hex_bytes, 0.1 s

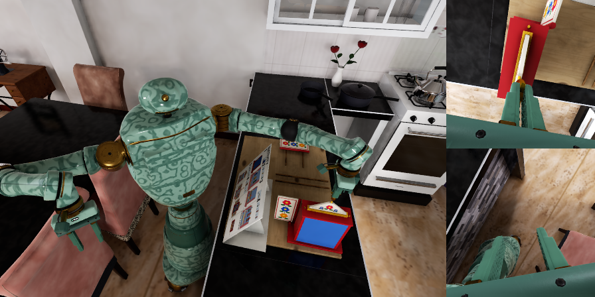R -406 706 351, 17 94 -28, -86 0 -51, 46. L 407 728 544, 1 100 -1, 24 1 97, 5. Base. Camera 1071, 0 68 74, 100 1 0

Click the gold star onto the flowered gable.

80080080080080080095D8017FD8197D880C800FFF800800800
